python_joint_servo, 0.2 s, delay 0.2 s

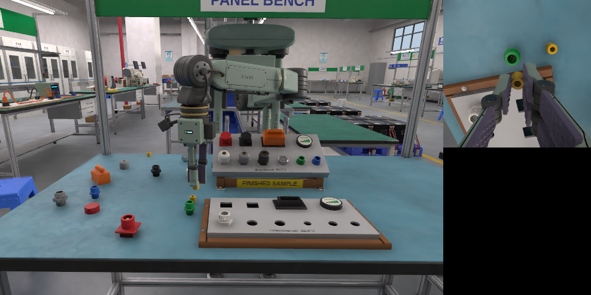R joints -20 100 88 74 80 95 48, 805 -185 95, -1 0 -100, -98 21 1, 13. Torso joints 599. Base. Camera 1428 -127 336, -97 1 -26, 0 100 1
arm.servo_j([-0.345, 1.754, 1.535, 1.288, 1.400, 1.658, 0.829])
arm.gripper.move(0.013)
torso.move(0.599)
base.move(0.000, 0.000, 0.000)

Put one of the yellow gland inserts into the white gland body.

arm.servo_j([-0.285, 1.743, 1.569, 0.944, 1.435, 1.676, 1.068])
arm.gripper.move(0.000)
